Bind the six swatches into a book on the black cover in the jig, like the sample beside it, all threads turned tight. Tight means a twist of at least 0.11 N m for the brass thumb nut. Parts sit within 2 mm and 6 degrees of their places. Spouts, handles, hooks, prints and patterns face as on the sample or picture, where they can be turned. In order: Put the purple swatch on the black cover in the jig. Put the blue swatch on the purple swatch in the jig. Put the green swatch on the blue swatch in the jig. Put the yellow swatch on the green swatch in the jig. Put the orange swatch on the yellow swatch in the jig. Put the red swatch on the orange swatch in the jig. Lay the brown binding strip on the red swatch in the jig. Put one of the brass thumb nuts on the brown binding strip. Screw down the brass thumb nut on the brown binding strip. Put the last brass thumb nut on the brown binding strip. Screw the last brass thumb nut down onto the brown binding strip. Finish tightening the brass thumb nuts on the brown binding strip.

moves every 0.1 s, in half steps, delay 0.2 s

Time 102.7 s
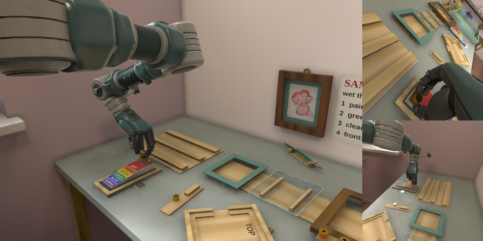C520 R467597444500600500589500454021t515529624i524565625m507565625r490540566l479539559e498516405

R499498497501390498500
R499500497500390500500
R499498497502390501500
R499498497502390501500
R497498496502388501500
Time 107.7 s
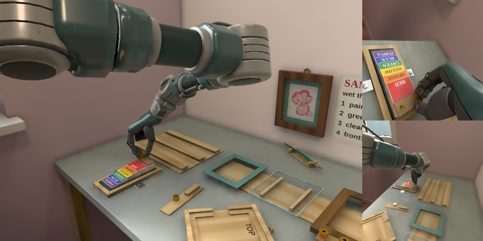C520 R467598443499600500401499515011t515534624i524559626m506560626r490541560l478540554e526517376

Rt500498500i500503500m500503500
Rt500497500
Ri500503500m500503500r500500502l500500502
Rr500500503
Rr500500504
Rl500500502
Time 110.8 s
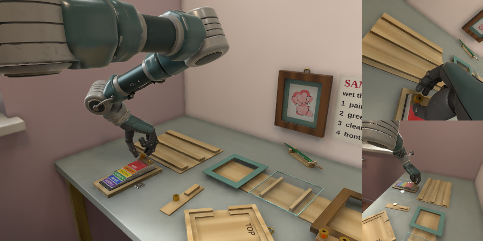C520 R466597443500600500582500557021t515529624i524564626m506565626r490540566l479539559e509510398

R499498497502390501500
R501498498502388501500
R501496498502396501500t500503500i500497500m500496500
R502498501504432502500t500505500i500494500m500494500
R502502501m500494500e512504479
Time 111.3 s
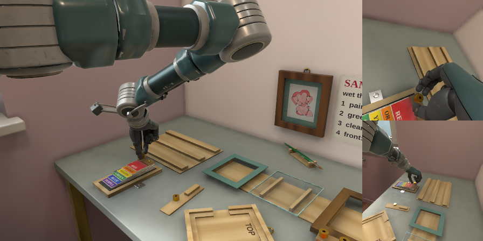C520 R466597443500600499499501600021t515529624i524564626m506565626r490540566l479539559e525505381

R500504500t500504500i500496500e504512491
Rt501502499i500499499m500498499r500500499e504510493
Rt501503499i500499499r500500497l500500498
R499502497500508500500t501505498i500497499m500496498
R498504499498544499500t500505499m500496499r500500497l500500497
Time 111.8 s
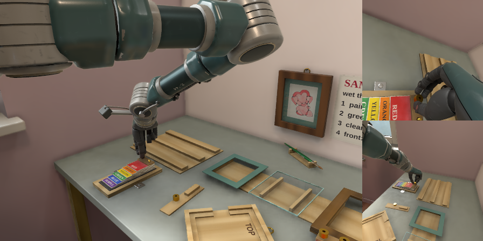C520 R466597443500600500478500598011t515533624i524559625m506559626r490540566l479539559e528505376

R498504499498584499500t500504499r500500497
R496504498498606499500r500501498l500501498
R496504498498612499500t500505499r500501498e443522572
R498504499498614499500t501506499l500501498
R499502497499614497500r500501498
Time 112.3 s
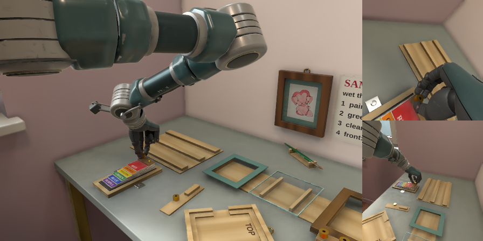C520 R466597443499600500534500594010t515533624i524557625m506559626r490540561l478540555e524509382

R499502497498614499500i499499500e433526559
R499502497498614499500
R499502497498614499500
R497502496498614499500
R497502496498614499500
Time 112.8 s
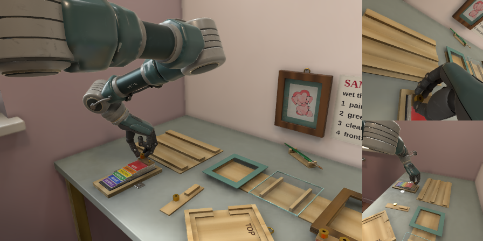C520 R467597444499600501597500524010t515533624i524558625m506559626r490541559l478541554e508515398

R497502496497614501500e460514523
R499502497497614501500e468498520
R499500497497614501500
R499502497497614501500
R499502497497614501500
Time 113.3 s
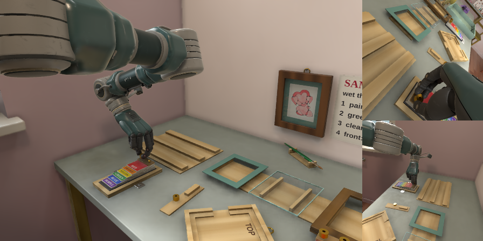C520 R467598444500600500574500432010t515534624i524558625m506559626r490541559l478541554e498519404

R499500497500614500500
R499500497500614500500
R499500497499614502500
R499500497499614502500
R499500497499614502500
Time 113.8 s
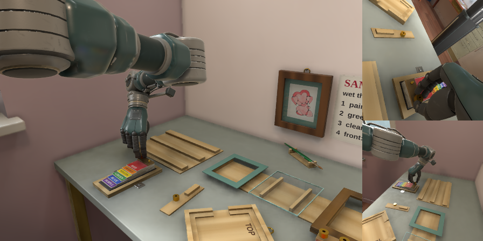C520 R467598443501600500485500401010t515534624i524558626m506559626r490541559l478541554e500523402

R499498497497614501500
R499498497497614501500
R499498497499614502500
R499498497499614502500
R499498497499608502500t499506498
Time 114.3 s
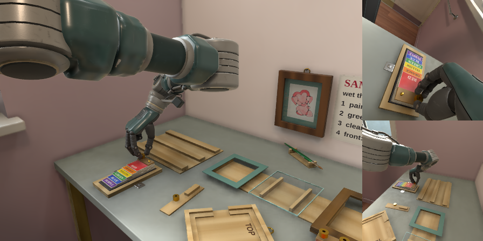C520 R467598443501600499410500457010t515534624i524558626m507559626r490541559l478541554e515523389

R498498499501570503500
R498498499502530501500
Rt500504499
hold
hold
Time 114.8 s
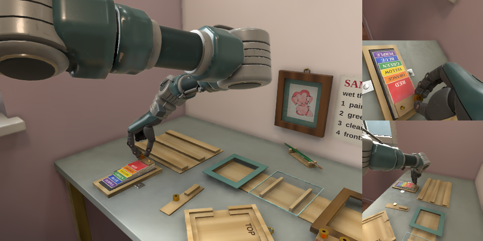C520 R467598442500600500401500516010t514534624i524558626m507559626r490541559l478541554e526518376

Rr500500501l501500501
Rt500502499i500499499m500498499
Rt500501500i500501500m500499500r500500499l499500500
Rt500499500m500501500r500500499l499500499
Rt500498500i500502500m500502500
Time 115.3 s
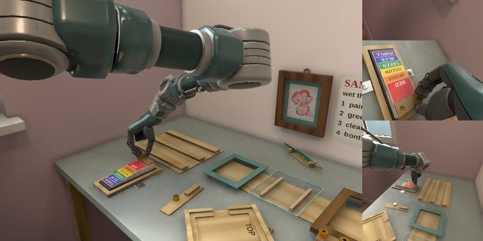C520 R467598443500600500401500516011t515533624i524558625m507559626r490541560l479541555e526518375

Rt500498500i500502500m500503500
Rt500497500i500503500m500503500l501500500
Ri500503500m500504500
Ri500504500r500500502l501500501
Rl501498503
